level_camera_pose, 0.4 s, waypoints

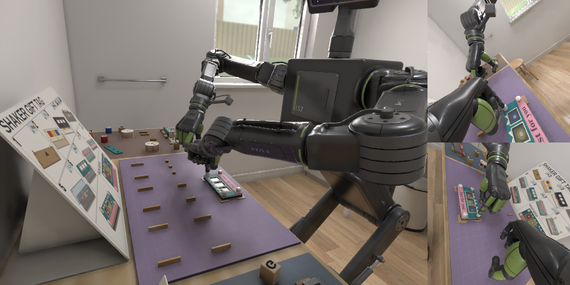R -56 286 782, -1 100 0, -36 0 -93, 26, tips 17 18 107, 17 75 108, 6 44 74, -10 40 66, -22 39 59. L -6 302 676, -4 95 30, 37 30 -88, 0, tips 21 -44 80, 18 -47 124, 6 -43 75, -10 -40 67, -22 -39 60. Base. Camera 345, 1 31 95, 100 -5 0
R486571446499600500464500407026t500500500i500500500m500500500r500500500l500500500 L498575419496595530537530412000t500500500i500500500m500500500r500500500l500500500 B500500500

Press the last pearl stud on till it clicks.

L499580418496595530537529412000t501500501i499498500
